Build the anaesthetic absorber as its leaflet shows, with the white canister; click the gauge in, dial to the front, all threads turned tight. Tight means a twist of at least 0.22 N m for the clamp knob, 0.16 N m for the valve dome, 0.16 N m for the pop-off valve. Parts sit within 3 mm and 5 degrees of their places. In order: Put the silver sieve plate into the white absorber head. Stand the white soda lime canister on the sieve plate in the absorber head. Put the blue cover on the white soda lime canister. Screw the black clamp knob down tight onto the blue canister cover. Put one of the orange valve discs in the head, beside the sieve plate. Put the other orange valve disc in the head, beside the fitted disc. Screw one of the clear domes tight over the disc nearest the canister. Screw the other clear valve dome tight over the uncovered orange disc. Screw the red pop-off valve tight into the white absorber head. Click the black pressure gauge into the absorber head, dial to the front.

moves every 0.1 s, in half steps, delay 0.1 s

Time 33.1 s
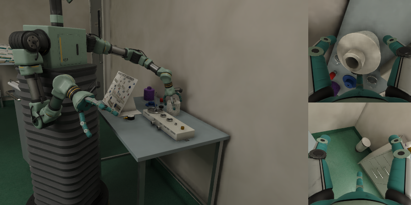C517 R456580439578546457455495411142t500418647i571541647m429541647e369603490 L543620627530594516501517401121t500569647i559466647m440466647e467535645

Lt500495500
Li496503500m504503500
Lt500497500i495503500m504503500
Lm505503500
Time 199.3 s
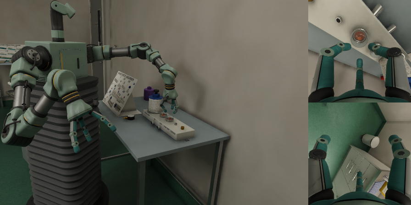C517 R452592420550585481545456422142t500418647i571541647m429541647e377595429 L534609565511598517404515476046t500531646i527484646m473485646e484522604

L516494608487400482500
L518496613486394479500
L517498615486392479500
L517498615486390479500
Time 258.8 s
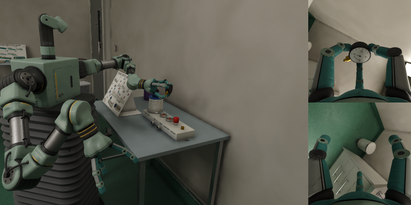C517 R476612397552585490558456431142t500418647i571541647m429541647e400614394 L528571539593504463533445577046t500531645i526485645m472484646e453544624

L532522474536450495500e593502390
L532524474538450493500e589512382
L532526474539450492500t499466483i461523472m543526467e582528379
L533534473543450493500e575544371
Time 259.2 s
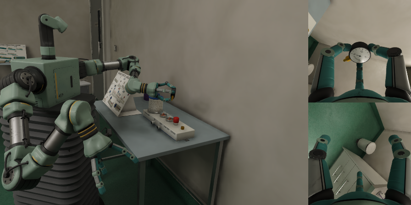C517 R475612397552585490558456431142t500418647i571541647m429541647e400614393 L533575537599506486514431571046t500531645i526485645m472484646e464544611

L535544471548452496500e566552370
L537556471558452503500
L540568470566452510500
L541578469572452514500
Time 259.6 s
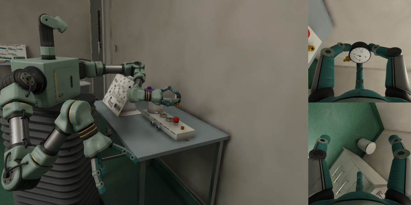C517 R475612397552585490558456431142t500418647i571541647m429541647e400614393 L540585532598505518496412547046t500531645i526485645m472484646e476554586

L541584469571454516500
L539586472566456515500
L533584477556462515500e504562365
L521574486540474510500e497548398
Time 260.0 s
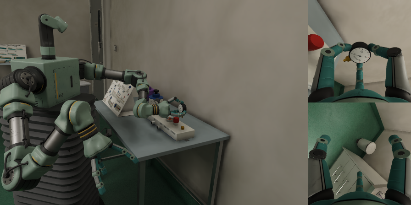C517 R475612397552585490558456431142t500418647i571541647m429541647e400614393 L547599528590502543497401510046t500531645i526485645m472484646e479565564

L510560493e494538435
L503536500
hold
L498504503
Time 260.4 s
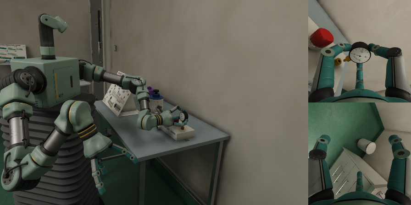C517 R475612397552585490558456431142t500418647i571541647m429541647e400614393 L549607527588499548499400500046t500531645i526485645m472484646e479570556

hold
hold
Lt499466483i462523473
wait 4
L496496505
hold
hold
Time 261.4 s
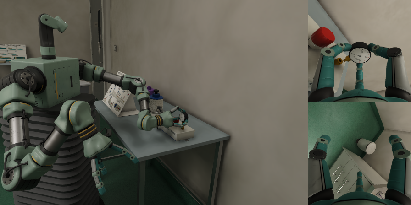C517 R475612397552585490558456431142t500418647i571541647m429541647e400614393 L548607527588500548500400500046t500531645i526485645m472484646e479571557

L496498505t499466482m544527466
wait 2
Lt499466483m543526467
hold
L496506505503500502500
L497512508
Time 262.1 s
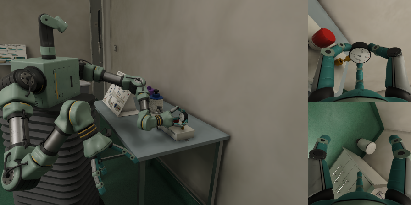C517 R475612397552585490558456431142t500418647i571541647m429541647e400614393 L548607528588500548500400500046t500531645i526485645m472484646e479571557

L497518508503500502500
L496516505
Lt499466483i463522474m544526466
hold
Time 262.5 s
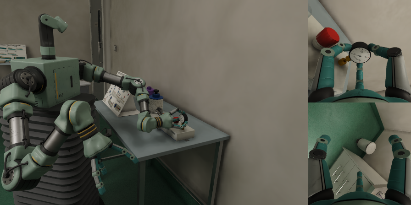C517 R475612397552585490558456431142t500418647i571541647m429541647e400614393 L548610528588500548501400498046t500531645i526484645m472484646e478572557

hold
hold
L498506503
L498514503
L498520503
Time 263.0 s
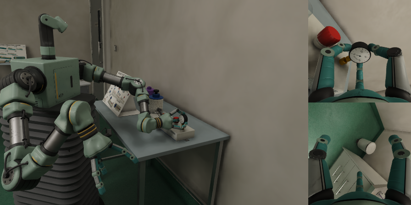C517 R475612397552585490558456431142t500418647i571541647m429541647e400614393 L548612528588500548501400499046t500531645i526484645m472484646e478573556

L498522503
L498524503
L498532503t499465482i463521475m544526465
L498538503499502504500
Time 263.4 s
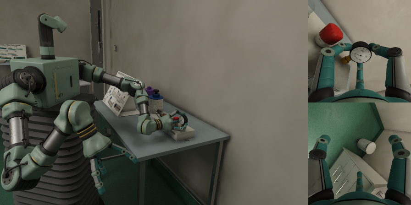C517 R475612397552585490558456431142t500418647i571541647m429541647e400614394 L548613528588498548499400498046t500534646i526487645m472486645e478575555

L495542504
L495538504t500460480i460519472m542520471
hold
L495520504
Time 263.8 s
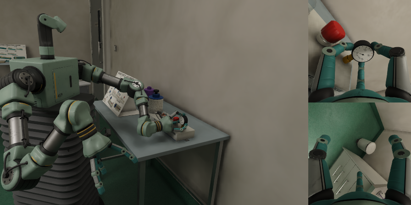C517 R475612397552585490558456431142t500418647i571541647m429541647e400614394 L549615528588497548498400498047t500539646i525491644m473491645e477576554

L495506504
L495494504e505484504
L495486504
L495486504
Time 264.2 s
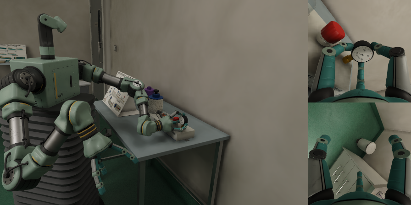C517 R476612397552585490558456431142t500418647i571541647m429541647e400614394 L549614528588499548500400498046t500536646i525489645m472488645e478574555

Lt500460481i461520471m542521469
hold
Lt500463482i461523469
hold
hold
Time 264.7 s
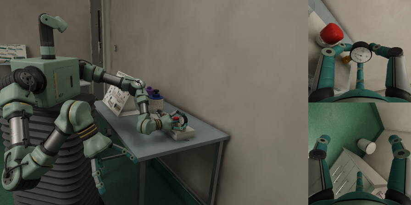C517 R475612397552585490558456431142t500418647i571541647m429541647e400614394 L548613528588500547501400498046t500533645i525486645m472486646e478573556

L498492503
L498490503
hold
L498490503
Lt500465483i461524470
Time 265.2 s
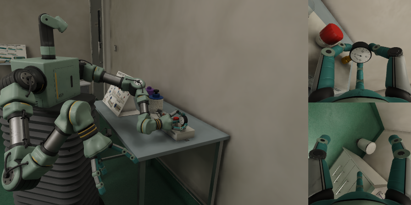C517 R476612397552585490558456431142t500418647i571541647m429541647e400614394 L548613528588500547501400498046t500532645i525485645m472485646e478573556

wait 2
L498496503t500482494i477514489m525515489
L498500503498498499500t500501500i499500500m501500500
Lt500502500i501500500m499500500
L498500503500500500500t500503500i502500500m498500500
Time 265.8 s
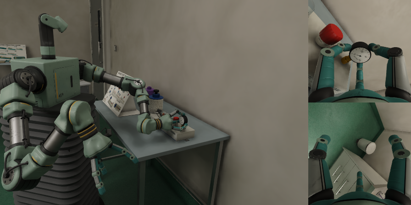C517 R475612397552585490558456431142t500418647i571541647m429541647e400614394 L548613528588500548501400499049t500533645i526484646m470483646e478573556

L498502503500500500500t500503500i502500500m498500500
L494500501t500508500i508496500m494497500
L479500491t500508501i509495501m493495500
L457498480t500505501m495496500
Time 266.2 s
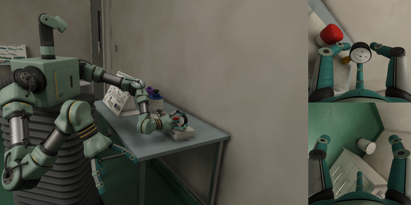C517 R475612397552585490558456431142t500418647i571541647m429541647e400614394 L548613528588500548501400499063t500541646i533481646m465481646e478574556

L434492468t500502501
L419480461
L420464460
L429450461500502500500e469586514
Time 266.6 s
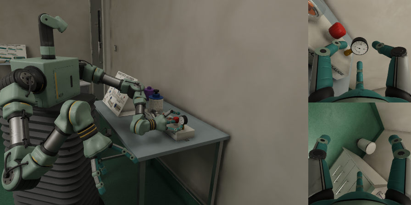C517 R475612397552585490558456431142t500418647i571541647m429541647e400614394 L537611522588501548501400499069t500543647i536479647m463479646e476581557

L445440471500500500500e461596515
L456440482e461588508
L470448493e472558501
hold
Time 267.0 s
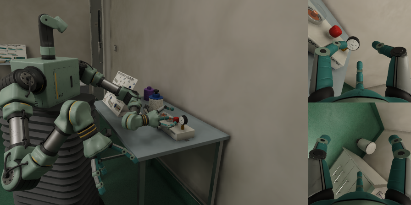C517 R475612397552585490558456431142t500418647i571541647m429541647e400614393 L529602518588502548502400499069t500543647i537479647m463479646e470595559

hold
hold
L498496503501500498500
hold
hold
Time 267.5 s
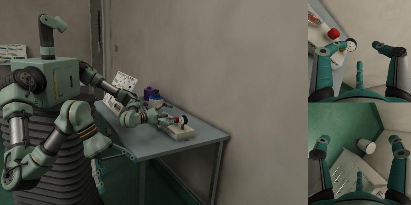C517 R475612397552585490558456431142t500418647i571541647m429541647e400614393 L529601517588501548502400499069t500543647i537479647m463479646e469596559

hold
hold
hold
hold
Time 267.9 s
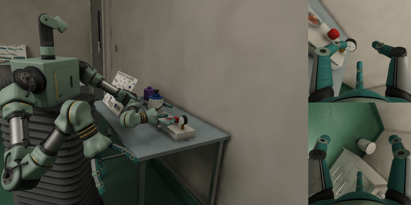C517 R475612397552585490558456431142t500418647i571541647m429541647e400614393 L529600518588500548501400498069t500543647i537479647m463479646e469596559

hold
hold
hold
hold
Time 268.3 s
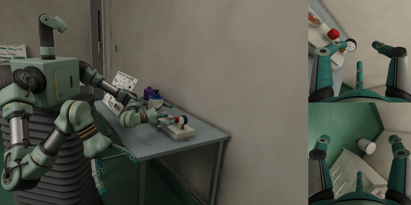C517 R475612397552585490558456431142t500418647i571541647m429541647e400614393 L529600518588500548501400498069t500543647i537479647m463479646e469596559

done
